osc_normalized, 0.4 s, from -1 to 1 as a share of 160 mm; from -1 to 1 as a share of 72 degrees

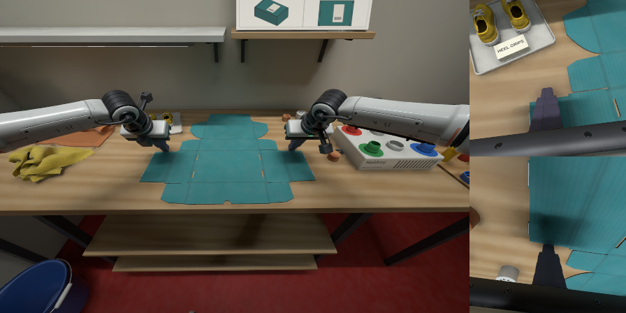R 674 -139 816, 49 8 -87, -15 99 0, 0. L 601 345 816, 49 7 -87, 15 -99 0, 0. Base. Head 8 42. Camera 153 12 1212, 74 10 -67, 14 -99 0

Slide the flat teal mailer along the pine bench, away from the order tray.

[-0.381, -0.062, -0.003, -0.014, 0.100, -0.001, 1.00, -0.380, -0.060, -0.003, -0.015, 0.103, 0.000, 1.00, 0.000, 0.000, 0.000, 0.000, 0.000]
